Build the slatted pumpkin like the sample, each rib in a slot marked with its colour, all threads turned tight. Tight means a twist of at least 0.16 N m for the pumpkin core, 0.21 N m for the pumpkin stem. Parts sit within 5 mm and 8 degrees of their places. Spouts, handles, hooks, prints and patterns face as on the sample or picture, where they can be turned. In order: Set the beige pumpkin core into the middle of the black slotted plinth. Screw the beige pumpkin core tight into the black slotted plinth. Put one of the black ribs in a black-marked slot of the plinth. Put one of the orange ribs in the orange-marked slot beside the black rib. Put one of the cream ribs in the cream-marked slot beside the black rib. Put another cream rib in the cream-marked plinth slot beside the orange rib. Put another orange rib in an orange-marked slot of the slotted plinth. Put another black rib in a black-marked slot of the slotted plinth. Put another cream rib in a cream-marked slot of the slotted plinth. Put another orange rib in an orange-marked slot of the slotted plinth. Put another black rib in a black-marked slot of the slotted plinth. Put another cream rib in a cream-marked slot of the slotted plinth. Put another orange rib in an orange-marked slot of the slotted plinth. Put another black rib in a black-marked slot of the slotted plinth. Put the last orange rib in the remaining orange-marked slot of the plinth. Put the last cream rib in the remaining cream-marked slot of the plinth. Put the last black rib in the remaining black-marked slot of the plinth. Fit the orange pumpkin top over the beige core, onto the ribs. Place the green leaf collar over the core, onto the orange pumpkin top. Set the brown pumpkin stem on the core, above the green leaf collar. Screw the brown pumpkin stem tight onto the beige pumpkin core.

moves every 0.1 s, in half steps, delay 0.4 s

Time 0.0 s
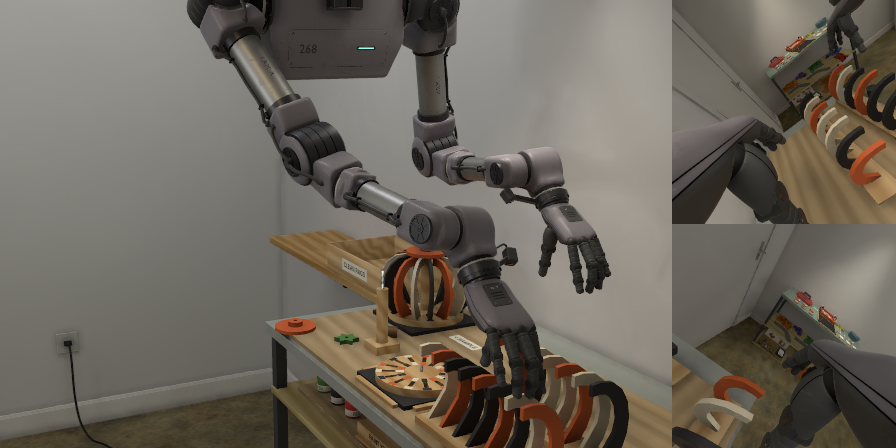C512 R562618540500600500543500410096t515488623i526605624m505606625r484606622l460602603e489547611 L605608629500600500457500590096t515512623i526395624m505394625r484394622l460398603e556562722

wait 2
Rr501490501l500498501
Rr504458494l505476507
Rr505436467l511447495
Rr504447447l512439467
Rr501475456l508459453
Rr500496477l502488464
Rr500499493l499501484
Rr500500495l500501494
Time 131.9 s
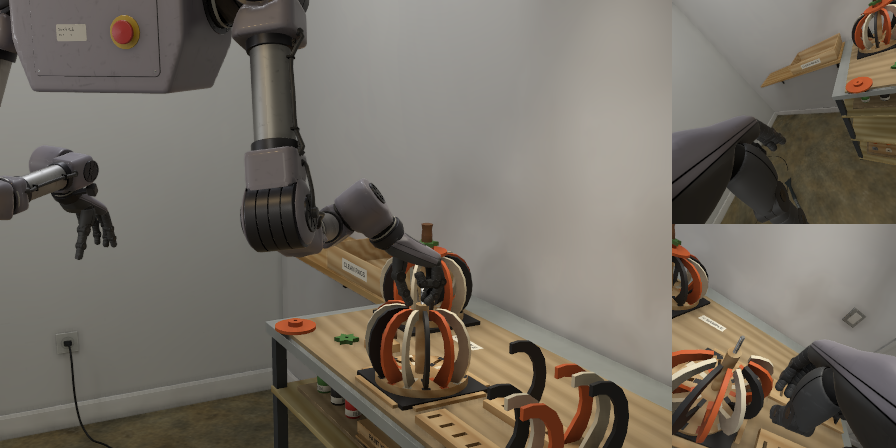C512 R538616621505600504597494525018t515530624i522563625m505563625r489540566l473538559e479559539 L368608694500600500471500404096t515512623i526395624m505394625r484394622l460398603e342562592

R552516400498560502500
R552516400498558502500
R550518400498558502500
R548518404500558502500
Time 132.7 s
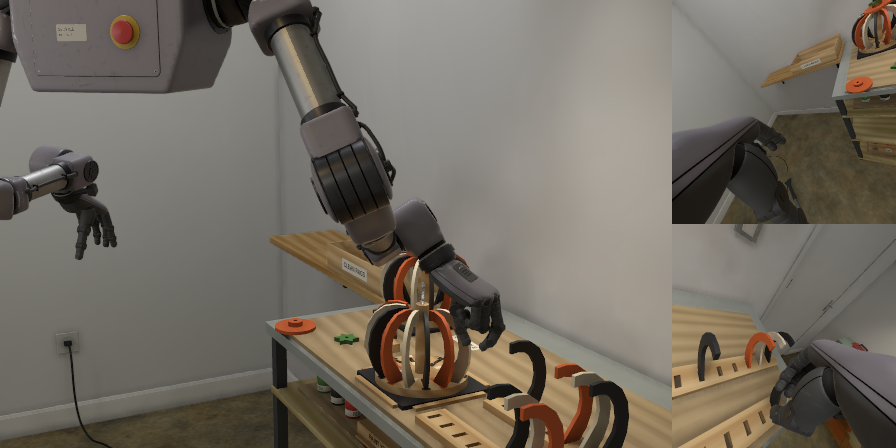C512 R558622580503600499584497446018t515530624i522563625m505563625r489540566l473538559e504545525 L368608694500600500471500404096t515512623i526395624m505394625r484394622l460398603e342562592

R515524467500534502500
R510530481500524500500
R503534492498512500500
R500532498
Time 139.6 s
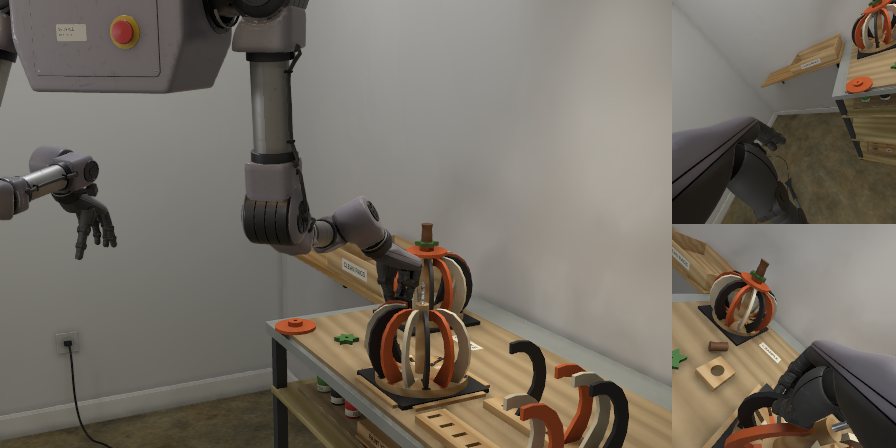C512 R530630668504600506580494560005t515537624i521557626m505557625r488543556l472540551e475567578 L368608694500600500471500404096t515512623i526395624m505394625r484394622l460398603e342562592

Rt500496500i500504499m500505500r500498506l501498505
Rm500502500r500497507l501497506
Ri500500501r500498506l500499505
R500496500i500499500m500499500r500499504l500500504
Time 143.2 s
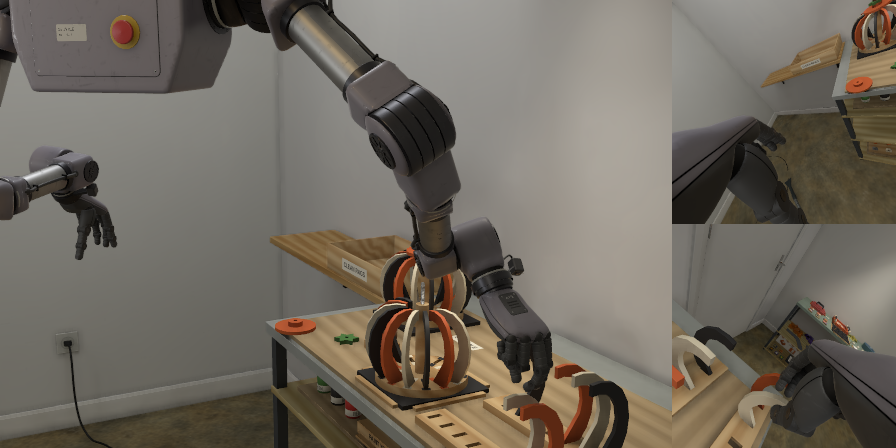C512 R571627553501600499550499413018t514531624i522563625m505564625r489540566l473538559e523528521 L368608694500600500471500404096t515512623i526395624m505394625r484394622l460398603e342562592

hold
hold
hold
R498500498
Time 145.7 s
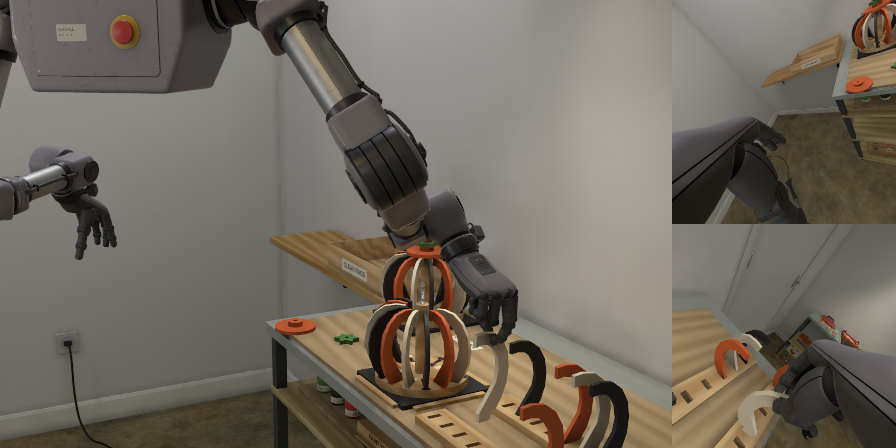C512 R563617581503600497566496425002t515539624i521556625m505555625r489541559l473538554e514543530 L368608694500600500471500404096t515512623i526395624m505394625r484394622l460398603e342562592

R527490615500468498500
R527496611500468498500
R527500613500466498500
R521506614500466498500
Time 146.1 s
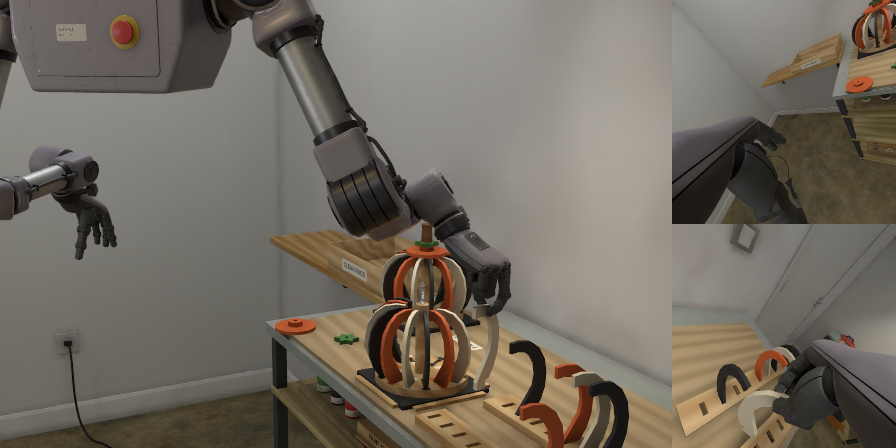C512 R566613604503600498580496440002t515539624i521556625m505555625r488542557l473539552e509554546 L368608694500600500471500404096t515512623i526395624m505394625r484394622l460398603e342562592

R505514613502466498500
R489518609502464498500
R466524604502464496500
R446526596502466496500
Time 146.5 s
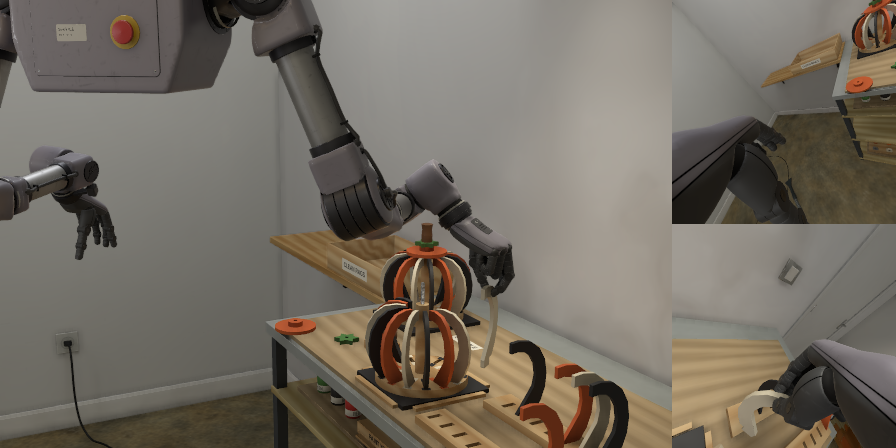C512 R571611627505600498591495460002t515539624i521556625m505555625r488542556l472540551e506560566 L368608694500600500471500404096t515512623i526395624m505394625r484394622l460398603e342562592

R425530580502468498500
R412528569502470498500
R409526555502474500500
R414522543502476500500
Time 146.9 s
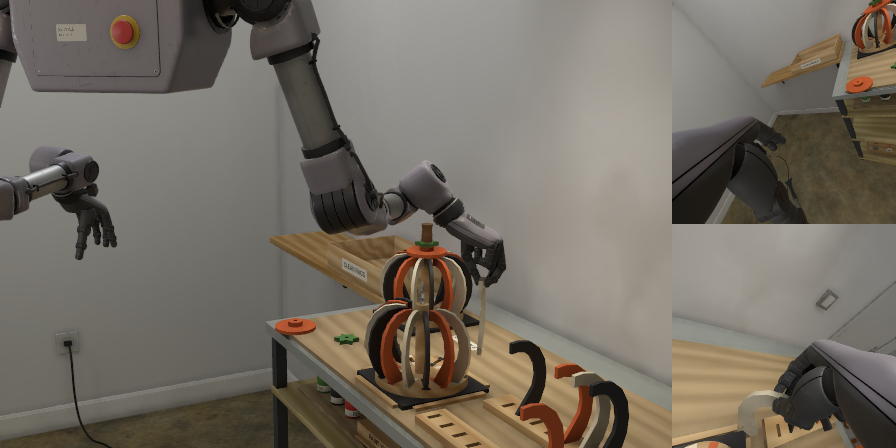C512 R570614650506600500598494483002t515539624i521556625m505555625r488542556l472540551e501562583 L368608694500600500471500404096t515512623i526395624m505394625r484394622l460398603e342562592

R425520534502476500500
R436518523500478498500
R453514516500476498500
R467512511502476500500
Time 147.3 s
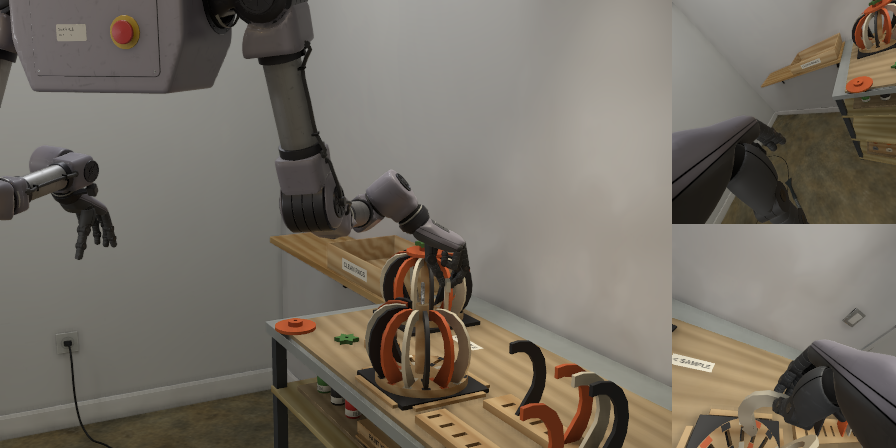C512 R553620665507600502600493504002t515539624i521556625m505555625r488542556l472540551e487564590 L368608694500600500471500404096t515512623i526395624m505394625r484394622l460398603e342562592

R484512505502484502500
R494510502
R500506502
hold
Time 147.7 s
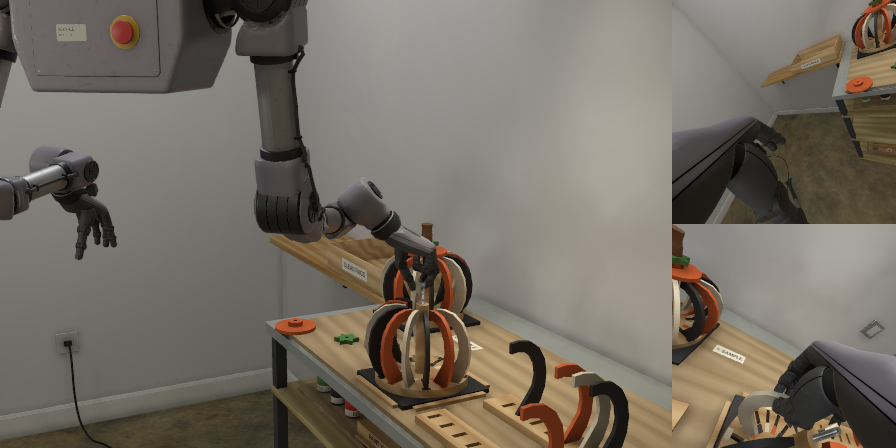C512 R540623670508600503598492520002t515539624i521556625m505555625r488542556l472540551e478565590 L368608694500600500471500404096t515512623i526395624m505394625r484394622l460398603e342562592

hold
hold
hold
R500500500498500502500
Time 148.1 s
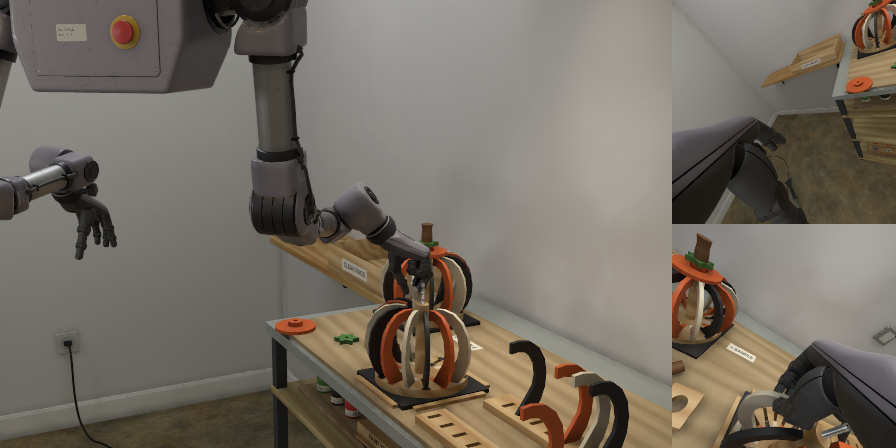C512 R537625671507600504596492527002t515539624i521556625m505555625r488542556l472540551e477566589 L368608694500600500471500404096t515512623i526395624m505394625r484394622l460398603e342562592

R500500500498500504500
R502502502
R502504500
R500508500
R500510500
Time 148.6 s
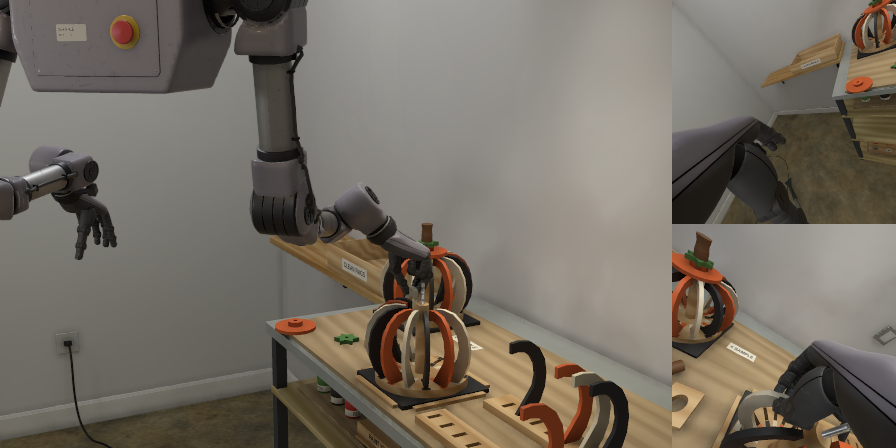C512 R537625671506600504596493527002t515539624i521556625m505555625r488542556l472540551e477566589 L368608694500600500471500404096t515512623i526395624m505394625r484394622l460398603e342562592

R500510500
R500510500
R500510500
R500510500
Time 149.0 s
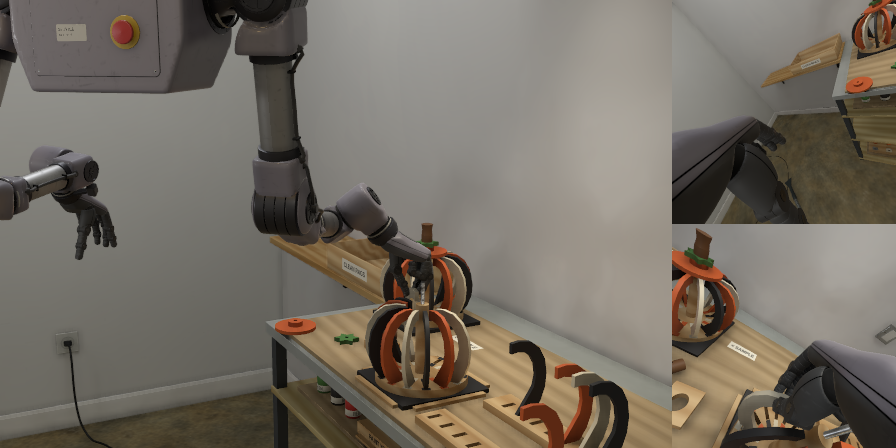C512 R538626671505600503596494527002t515539624i521556625m505555625r488542556l472540551e478565589 L368608694500600500471500404096t515512623i526395624m505394625r484394622l460398603e342562592

R500508500
R500508500t502517493i499490496m500492496
R500506500t500499500i500499500m500499500
Ri500501500m500501500
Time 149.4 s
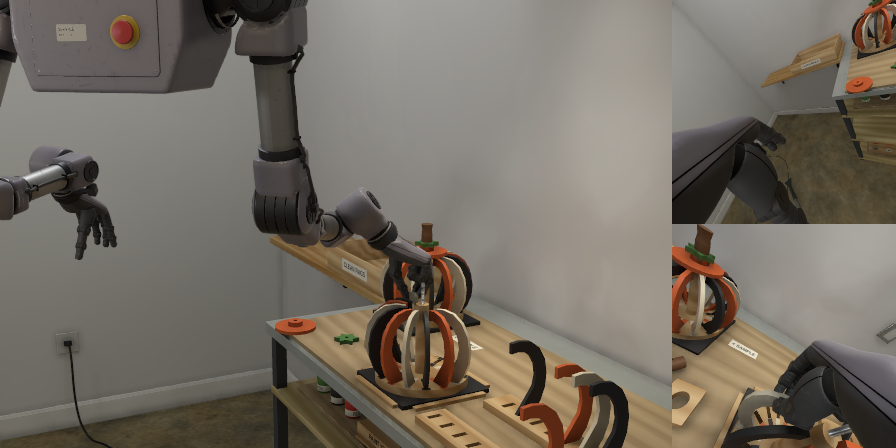C512 R538628671505600503596494527002t515539624i521556625m505555625r488542556l472540551e478565590 L368608694500600500471500404096t515512623i526395624m505394625r484394622l460398603e342562592

R502500500
Rt500501500i500501500m500501500
R502500500t500500499i500501500m500501500
Rt500497500i500504500m500504500
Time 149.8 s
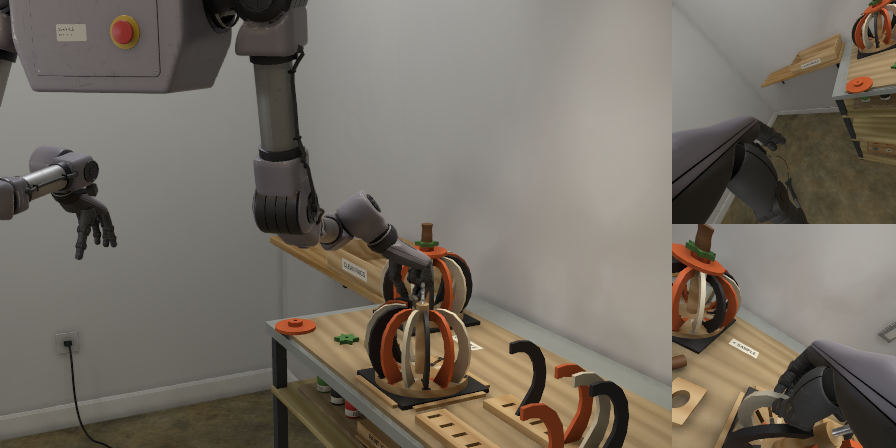C512 R538630671505600503596494527004t515536624i521556625m505555625r488542556l472540551e478565590 L368608694500600500471500404096t515512623i526395624m505394625r484394622l460398603e342562592

Rt500497499m500504499
Ri500502500
Rt500499500m500501500r500498505l500499504
Rr500497506l501498506
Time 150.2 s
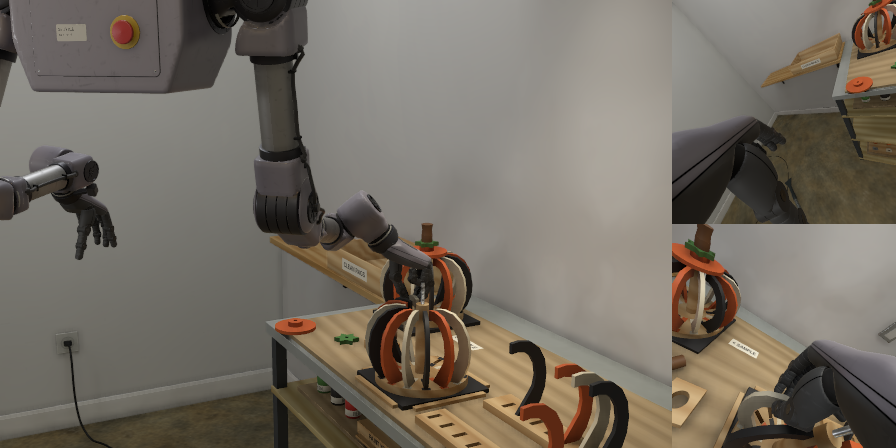C512 R538630671505600503596494527007t515536624i521558625m505557625r488542556l472540551e478565590 L368608694500600500471500404096t515512623i526395624m505394625r484394622l460398603e342562592

Rt500500501m500500501r500498507l501498507
Rt500500501r500500505
Rr500500504l500500503
R500490500l500500502
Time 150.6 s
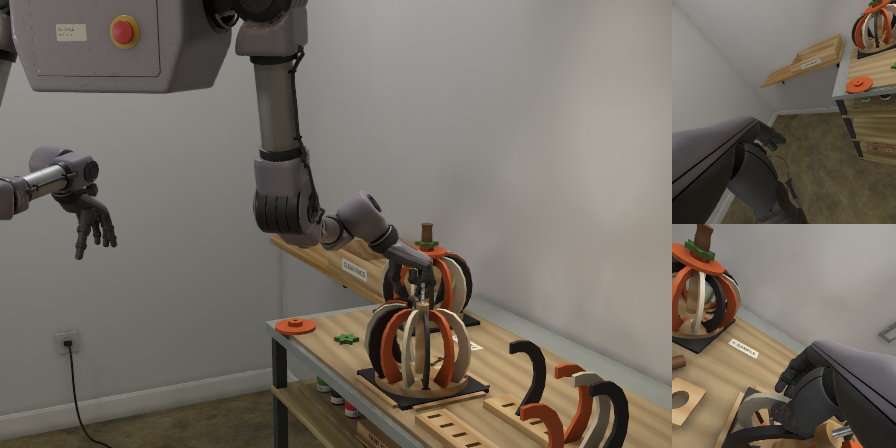C512 R538630671505600503596494527013t515533623i522561625m505561625r488541558l472539552e478565590 L368608694500600500471500404096t515512623i526395624m505394625r484394622l460398603e342562592

R500472498500502500500
R508460495500508500500t500498500i500503500m500503500
R519458485500520500500
R534458473498528500500t500498500
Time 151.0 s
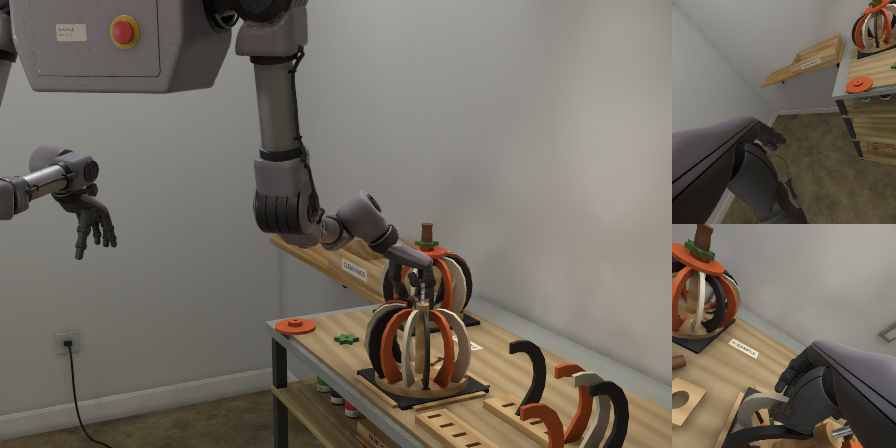C512 R538630671505600503596494527013t515533624i522561625m505561625r489540565l473538558e478565590 L368608694500600500471500404096t515512623i526395624m505394625r484394622l460398603e342562592

R541456461498532500500
R548452446500534500500
R552452426500536502500
R553460410498536502500
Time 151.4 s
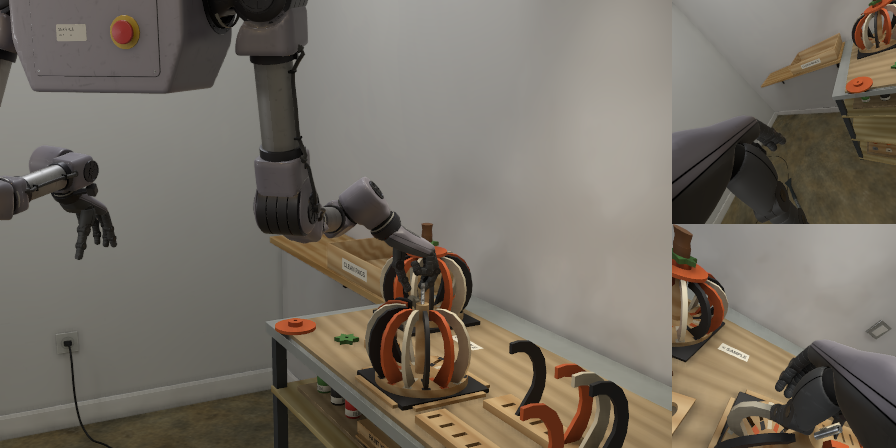C512 R541622669505600503598494518017t515531624i522563625m505563625r489540566l473538559e478565590 L368608694500600500471500404096t515512623i526395624m505394625r484394622l460398603e342562592

R550470404498536502500
R544480397498534500500
R539488393498532500500
R535496388498530502500
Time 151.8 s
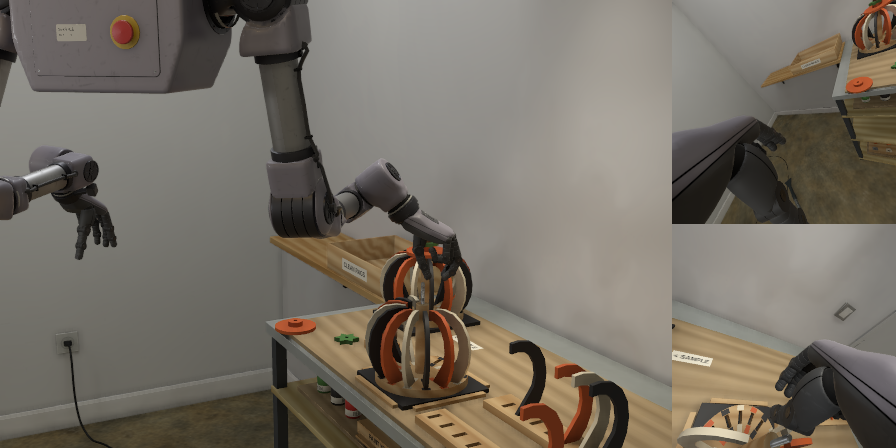C512 R551612657505600502600495494018t515531625i522564625m505564625r489540566l473538559e485566585 L368608694500600500471500404096t515512623i526395624m505394625r484394622l460398603e342562592

R533502384500528502500
R529508384500528502500
R525512386498526500500
R523514387498526500500
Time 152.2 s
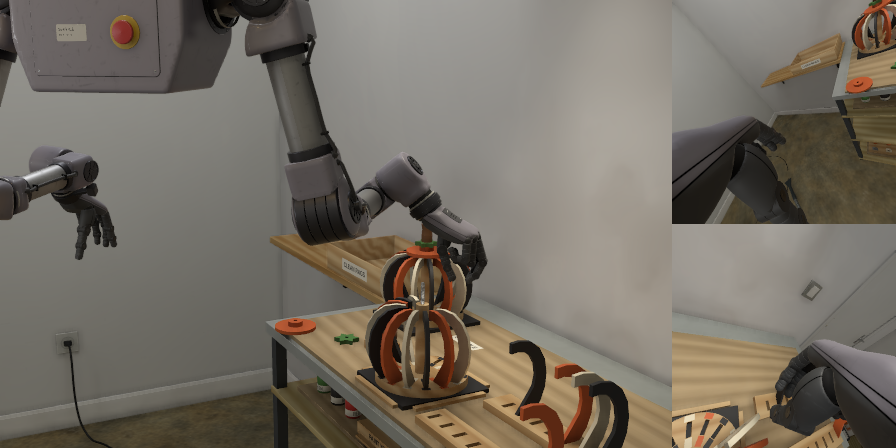C512 R559609635505600500595495471018t515531625i522564625m505564625r489540566l473538559e495564571 L368608694500600500471500404096t515512623i526395624m505394625r484394622l460398603e342562592

R521516387500526502500
R519518385500526502500
R519522387500524502500
R517524389500524502500
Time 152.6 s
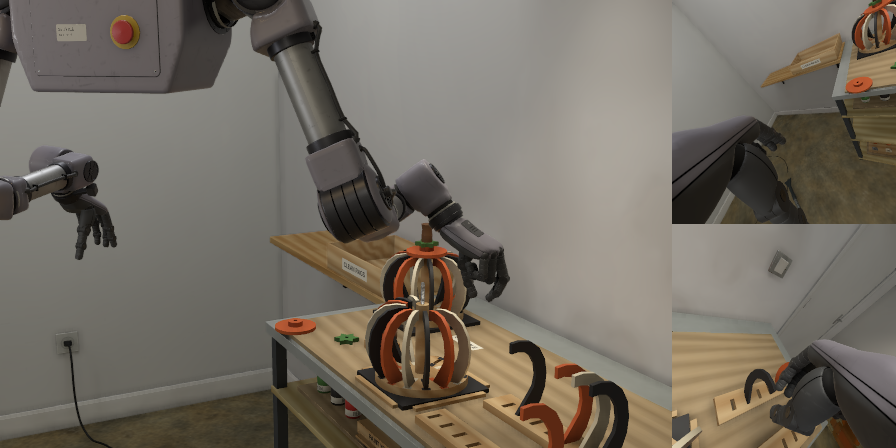C512 R565610612504600499588496453018t515531625i522564625m505564625r489540566l473538559e506558552 L368608694500600500471500404096t515512623i526395624m505394625r484394622l460398603e342562592

R519522389500524500500
R517524389500526500500
R517526389500526502500
R517526389500526502500
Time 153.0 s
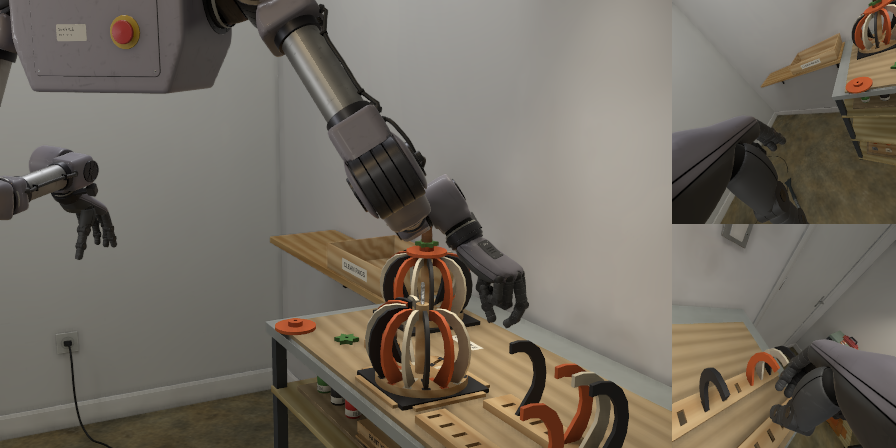C512 R569615588503600499578497438018t515531625i522564625m505564625r489540566l473538559e516545534 L368608694500600500471500404096t515512623i526395624m505394625r484394622l460398603e342562592

R517526393500526502500
R514524405500524500500
R512522421500520500500
R509524439500518502500
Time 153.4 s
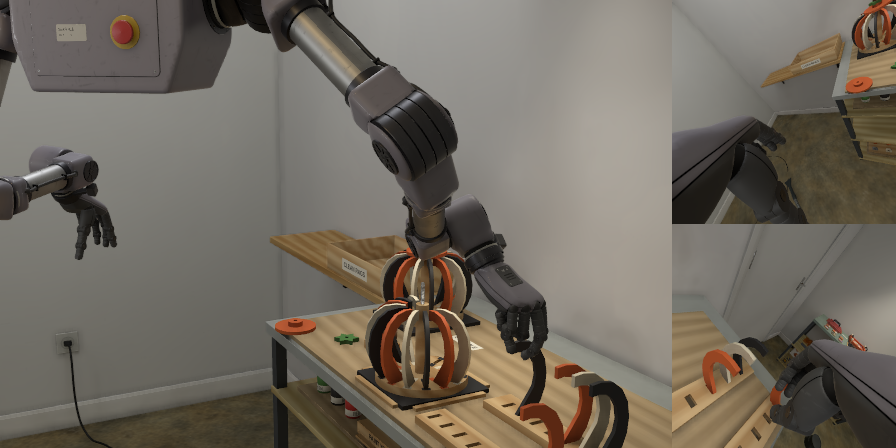C512 R573620566502600499566498425018t515531625i522564625m505564625r489540566l473538559e524530524 L368608694500600500471500404096t515512623i526395624m505394625r484394622l460398603e342562592

R506528454500518502500
R502534470500514500500
R501538486500508500500
R500530496
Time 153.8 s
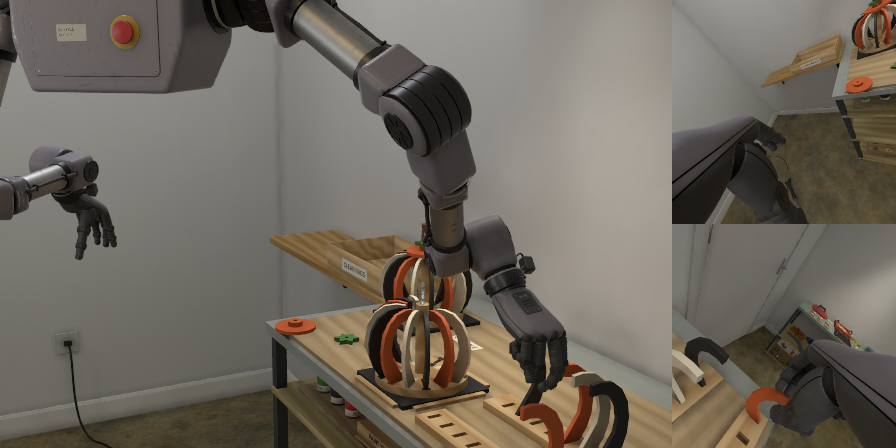C512 R576625547501600499553498415018t515531625i522564625m505564625r489540566l473538559e527521520 L368608694500600500471500404096t515512623i526395624m505394625r484394622l460398603e342562592

R502514500
hold
hold
hold
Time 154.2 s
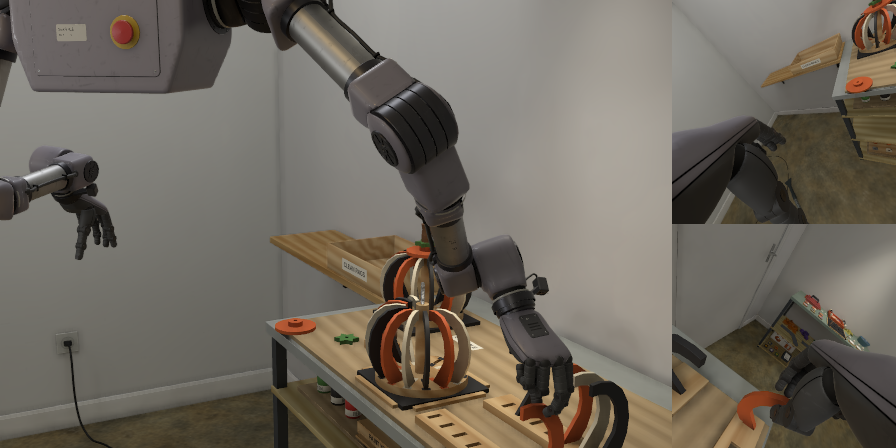C512 R576632542500600499546499411018t515531625i522564625m505564625r489540566l473538559e524527521 L368608694500600500471500404096t515512623i526395624m505394625r484394622l460398603e342562592

Rt500504500i500496500m500496500
R500500498t500506500i500495500m500495500
Ri499495500m500495500
Rt500505500i499494500m500494500
Rt500505500i499494500m500495500
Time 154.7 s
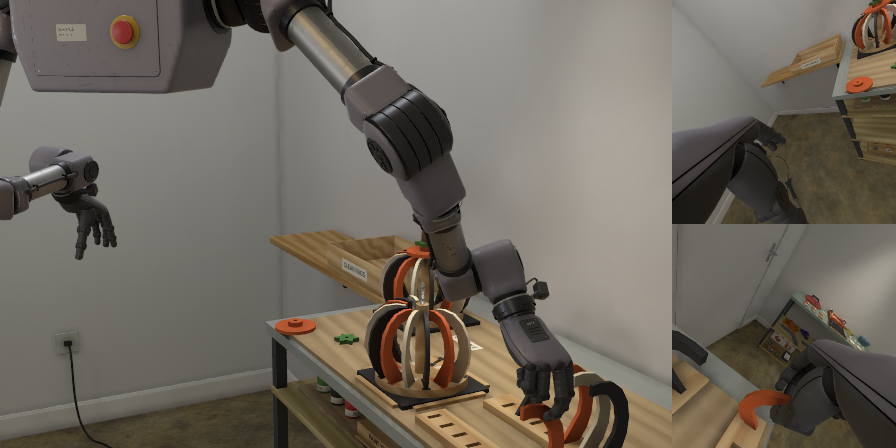C512 R576633542501600499546499411018t515531625i522564625m505564625r489540566l473538559e522529522 L368608694500600500471500404096t515512623i526395624m505394625r484394622l460398603e342562592

R500498500t500503500i499494500m500494500
R500480500t501508497i500496498m500497498
R498464502500498500500t503522490i499490495m500491494r500501498l500500498
R493462509498490500500t505535482i499485492m500486491r500500497
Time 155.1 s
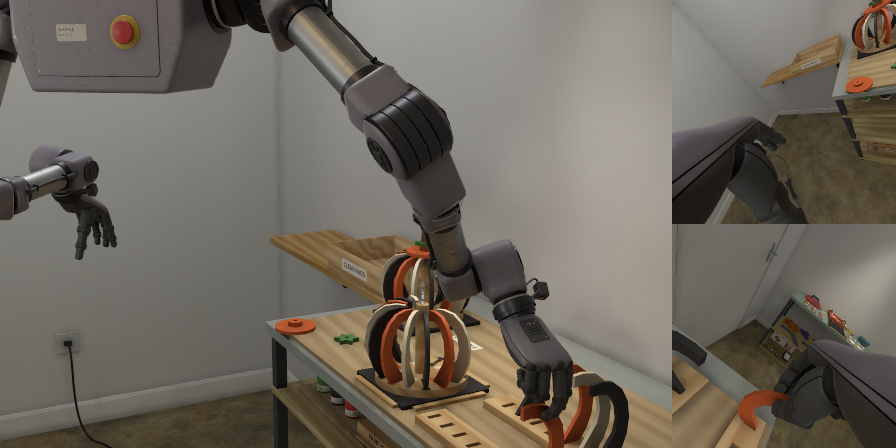C512 R577633542501600499546499411006t515536625i521557626m505557626r489540566l473538559e522529521 L368608694500600500471500404096t515512623i526395624m505394625r484394622l460398603e342562592

R486472521498482500500t505535482i499482492m500484491l500500497
R479476532500480500500r500500497
R476474544500480500500m500484491r500500497l500500498
R467470564500482500500l500500498
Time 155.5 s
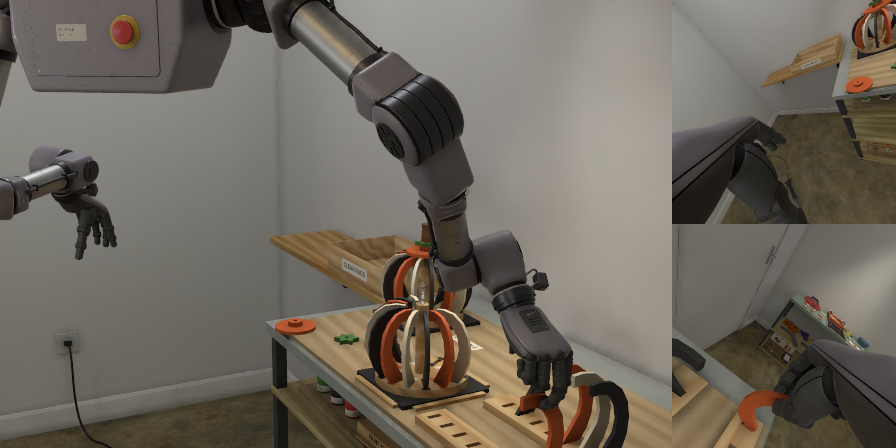C512 R576628542501600499547498412003t515538624i521556625m505555625r489540565l473538559e525524520 L368608694500600500471500404096t515512623i526395624m505394625r484394622l460398603e342562592

R461468585500480498500i498481491r500500497l500500498
R462466599500480498500
R465468606500482500500r500501497l500501498
R473470612500484500500
